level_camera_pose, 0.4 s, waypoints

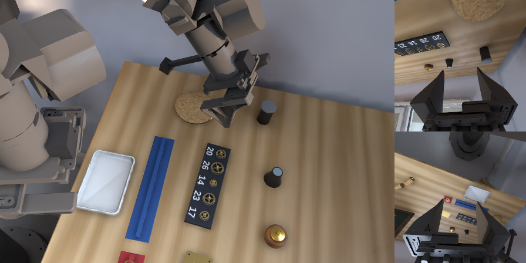R -191 410 180, 3 100 1, -8 -1 100, 75. L 117 531 410, 60 76 -25, 39 0 92, 75. Camera 633, 8 83 55, 100 -9 0
R452603295503600501492499600075 L529633353560576475539500592075

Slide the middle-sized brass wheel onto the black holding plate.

L529632353560576475539500592075
